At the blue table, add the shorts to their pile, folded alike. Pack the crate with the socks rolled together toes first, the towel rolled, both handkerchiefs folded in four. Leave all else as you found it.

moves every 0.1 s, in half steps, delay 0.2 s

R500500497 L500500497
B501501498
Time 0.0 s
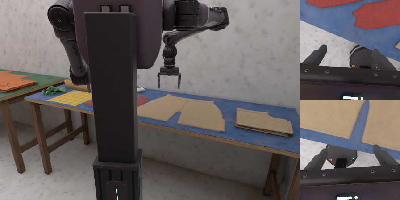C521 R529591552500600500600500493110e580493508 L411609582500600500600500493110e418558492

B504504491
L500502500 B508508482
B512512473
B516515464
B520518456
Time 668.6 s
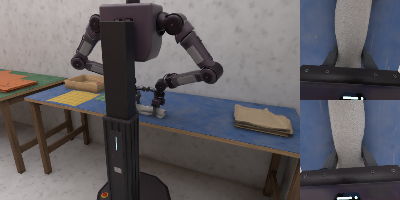C521 R510641568485597517539490592053e579556504 L479641581523597501461510409053e385556583

hold
hold
hold
R501502498500500500497 L498502499500500500497
R500504497
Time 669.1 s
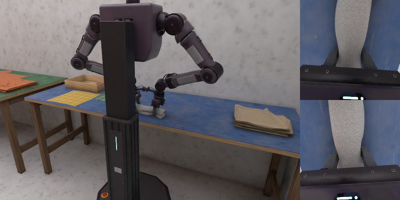C521 R509641569485597518539489591051e579556504 L479641581523597501460510409051e385556583

L500504497
R498502499500500500496 L500504497500500500496
R498502499500500500508
R498502499500500500497 L500502500500500500497
hold
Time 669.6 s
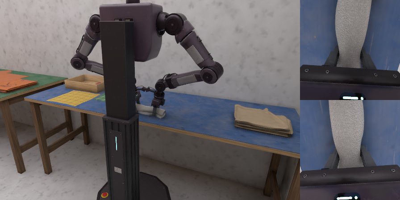C521 R509642568485597518539489591048e579556504 L479642581523597501461510409048e385556583

L498502499500500500497
R501502498500500500497
hold
hold
R498502499500500500497 L500502497500500500497
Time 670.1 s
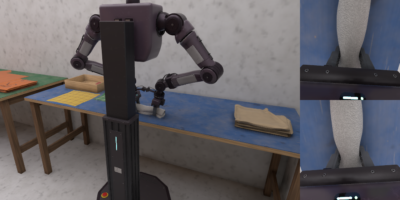C521 R509642568485597518539489591042e579556504 L479641581523597501460510409042e385556583

L500502497500500500508
R500502497500500500497 L500504497502500501497
hold
L498502499500500500500
L498502499500500500508
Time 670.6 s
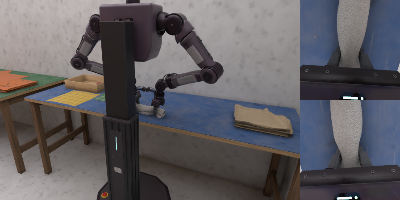C521 R509641568485597518539489591037e579556504 L479642581523597501461510409041e385556583

hold
hold
L498502499500500500497
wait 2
L498504499500500500496
L498504499500500500509
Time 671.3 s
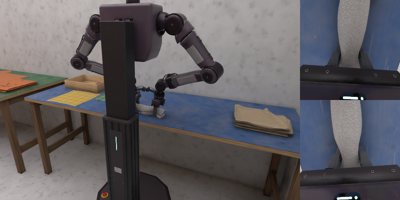C521 R509641568485597518539489592037e579556504 L479641581523597501461510409039e385556583

L498502499
R498502499
R498500499 L501500498
R498498499 L501498498
R500494500503500500500 L500494500501500498500
R500492500 L500492500
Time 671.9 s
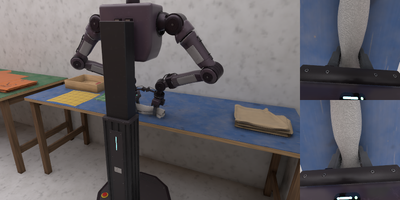C521 R509641568485597518539489592036e579556504 L479641581523597501460510409038e385556583

R502488501 L500488500503500500500
R502484501503502500500 L502484501
R502482501 L500482503501500498500
R500482503501500498500 L500482503
R500480503 L502480504503500500500
